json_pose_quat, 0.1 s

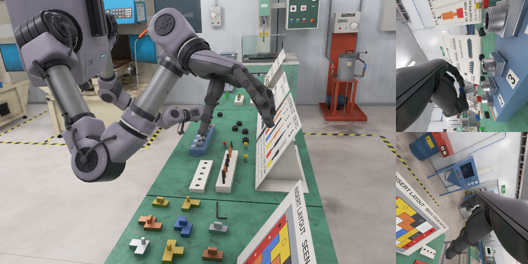R 483 -506 468, 2 -57 -82, 96 -23 19, 96, tips 15 -12 123, 26 105 124, 5 106 125, -16 106 122, -40 102 103. L 410 558 103, 30 86 -41, -94 19 -29, 3, tips 15 -32 108, 22 -56 110, 5 -45 63, -12 -43 56, -28 -41 51. Base. Camera 444 -1020 666, -5 93 -38, 100 3 -6
{"right": {"position": [0.483, -0.506, 0.468], "rotation": [0.250, 0.765, 0.569, -0.170], "gripper": 0.096, "thumb": [0.015, -0.012, 0.123], "index": [0.026, 0.105, 0.124], "middle": [0.005, 0.106, 0.125], "ring": [-0.016, 0.106, 0.122], "little": [-0.040, 0.102, 0.103]}, "left": {"position": [0.410, 0.558, 0.103], "rotation": [0.486, -0.589, 0.600, 0.237], "gripper": 0.003, "thumb": [0.015, -0.032, 0.108], "index": [0.022, -0.056, 0.110], "middle": [0.005, -0.045, 0.063], "ring": [-0.012, -0.043, 0.056], "little": [-0.028, -0.041, 0.051]}, "base": [0.000, 0.000, 0.000]}

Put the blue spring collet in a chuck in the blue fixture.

{"left": {"position": [0.410, 0.559, 0.100], "rotation": [0.494, -0.563, 0.615, 0.246], "gripper": 0.000, "thumb": [0.017, -0.040, 0.105], "index": [0.021, -0.048, 0.105]}}
